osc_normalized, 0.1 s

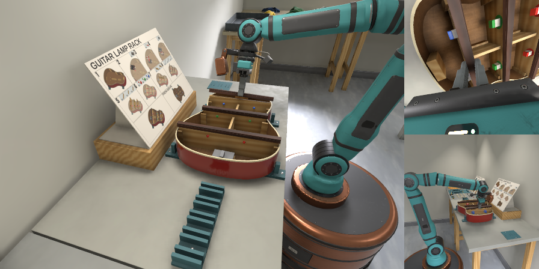R 480 -60 121, 13 32 -94, 28 90 34, 15. Camera 636 788 549, 0 -80 -60, -100 1 -2

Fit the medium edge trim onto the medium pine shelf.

[0.000, 0.000, -0.005, 0.000, 0.000, 0.000, 0.85]
